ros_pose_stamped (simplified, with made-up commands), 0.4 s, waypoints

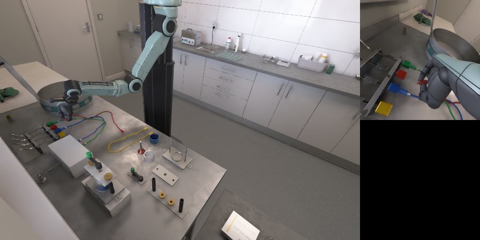R 214 -658 65, 21 -14 -97, -89 -45 -13, 0, tips 12 45 126, 25 65 130, 8 54 76, -13 51 67. Base. Camera 1231 -344 745, -74 32 -59, 35 94 7
pose: {position: {x: 0.2142, y: -0.6578, z: 0.0647}, orientation: {x: 0.841, y: -0.526, z: 0.127, w: 0.005}}
gripper: {position: 0.0000}
thumb: {thumb_x: 0.0115, thumb_y: 0.0448, thumb_z: 0.1259}
index: {index_x: 0.0254, index_y: 0.0650, index_z: 0.1297}
middle: {middle_x: 0.0080, middle_y: 0.0536, middle_z: 0.0757}
ring: {ring_x: -0.0135, ring_y: 0.0514, ring_z: 0.0669}
base: {forward: 0.0000, left: 0.0000, turn_left: 0.000}

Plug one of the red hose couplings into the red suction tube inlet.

pose: {position: {x: 0.2700, y: -0.6070, z: 0.0575}, orientation: {x: 0.832, y: -0.551, z: 0.054, w: 0.027}}
gripper: {position: 0.0003}
thumb: {thumb_x: 0.0271, thumb_y: 0.0716, thumb_z: 0.1090}
index: {index_x: 0.0310, index_y: 0.0399, index_z: 0.1097}
middle: {middle_x: 0.0080, middle_y: 0.0532, middle_z: 0.0765}
ring: {ring_x: -0.0134, ring_y: 0.0505, ring_z: 0.0675}
base: {forward: 0.0001, left: 0.0000, turn_left: 0.000}
